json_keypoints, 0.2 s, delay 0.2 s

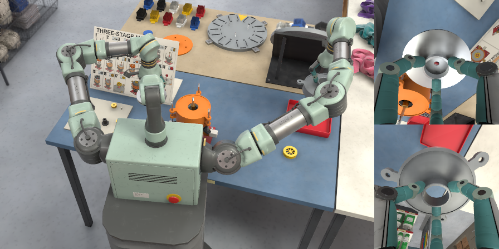R 460 -570 1145, 0 0 -100, -32 -95 0, 43, tips 0 -29 145, 25 15 145, -26 15 145. L 467 101 1021, 1 0 -100, 63 78 1, 42, tips 0 30 145, 26 -15 145, -24 -14 145. Base. Camera -789 -188 2211, 67 8 -74, 11 -99 0
{"right": {"points": [459.2, -569.8, 1265.3, 469.6, -539.8, 1145.4, 449.7, -599.4, 1145.2], "thumb": [0.0, -29.4, 145.0], "index": [24.5, 14.5, 145.1], "middle": [-26.4, 14.9, 145.4]}, "left": {"points": [466.0, 100.8, 1140.6, 486.2, 125.2, 1020.7, 447.2, 76.9, 1020.4], "thumb": [0.0, 29.5, 144.8], "index": [25.8, -14.8, 144.9], "middle": [-24.0, -14.2, 144.8]}, "base": [0.0, 0.0, 0.000]}

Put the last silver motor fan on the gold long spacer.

{"right": {"points": [459.1, -569.8, 1265.9, 467.2, -546.6, 1146.0, 451.9, -592.3, 1145.8], "thumb": [0.0, 5.8, 125.0], "index": [-16.2, -9.9, 113.1], "middle": [15.8, -12.7, 110.4]}, "left": {"points": [450.2, 19.0, 1206.3, 465.8, 37.4, 1086.4, 435.8, 1.2, 1086.2], "thumb": [0.0, -1.6, 128.8], "index": [-11.3, 8.0, 118.9], "middle": [12.9, 7.8, 118.8]}, "base": [0.0, -0.1, 0.000]}
